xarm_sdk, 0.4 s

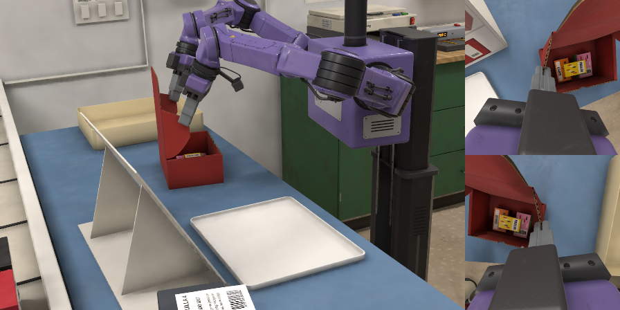R 547 -125 1069, 39 15 -91, 37 -93 0, 2. L 551 116 1068, 39 -17 -91, -40 -92 0, 2. Base. Camera 749 1532 1481, -20 -92 -34, -97 23 -5
right.set_servo_cartesian([546.9, -125.5, 1068.7, 179.8, -24.7, 21.6])
right.set_gripper_position(19)
left.set_servo_cartesian([551.2, 116.5, 1068.2, -179.9, -24.9, -23.6])
left.set_gripper_position(19)
base.move(0.0, 0.0, 0.0)

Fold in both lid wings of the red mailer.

right.set_servo_cartesian([533.5, -98.2, 1062.6, 179.9, -29.4, -4.3])
right.set_gripper_position(3)
left.set_servo_cartesian([537.9, 89.6, 1063.1, -180.6, -29.7, 2.6])
left.set_gripper_position(0)
base.move(-0.1, 0.0, 0.0)
